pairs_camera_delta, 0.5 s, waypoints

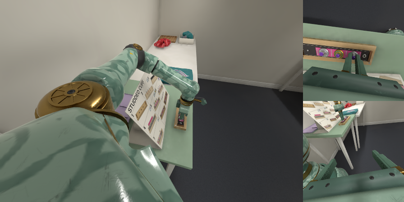R 287 471 234, -4 -34 94, 100 -6 2, 110. L 182 91 657, 0 72 70, -37 65 -67, 12. Base. Head 60 45. Camera 569, 0 -71 -70

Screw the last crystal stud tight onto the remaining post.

R: position x=+0 y=+0 z=+0 rotation rx=+0.1 ry=+0.1 rz=-0.1 | L: position x=+0 y=+0 z=+1 rotation rx=-0.1 ry=-9.2 rz=-8.3 grip=+15 | base forward=+0 left=+0 turn_left=+0.0
